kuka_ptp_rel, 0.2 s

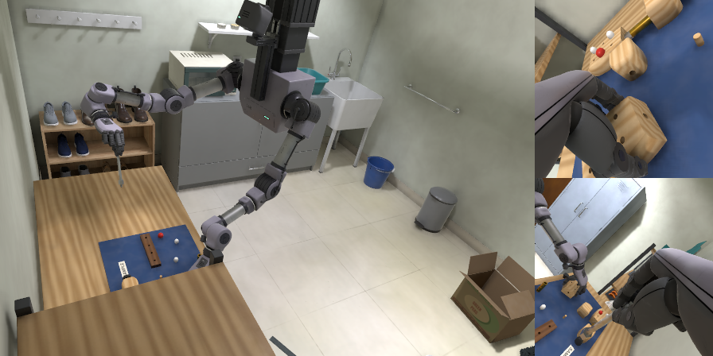R joints 67 6 40 70 -103 -86, 673 -131 411, 10 47 -88, -15 88 46, 0, tips 15 40 124, 21 54 125, 5 55 125, -12 43 56, -28 40 51. L joints 22 3 55 -15 -41 11, 597 343 47, -1 18 -98, -99 -12 -1, 73, tips 15 -5 124, 25 -93 128, 5 -93 126, -15 -91 121, -31 -62 110. Torso joints 626. Base. Camera 1201 1080 1200, -64 -54 -54, -72 67 18

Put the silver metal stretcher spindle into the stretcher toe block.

R: PTP_REL {A1 -0.07, A2 0.01, A3 0.13, A4 0.02, A5 -0.02, A6 0.06}
L: PTP_REL {A1 -0.90, A2 3.20, A3 5.62, A4 13.14, A5 -3.87, A6 -4.64}
L: GRIP(58.4)
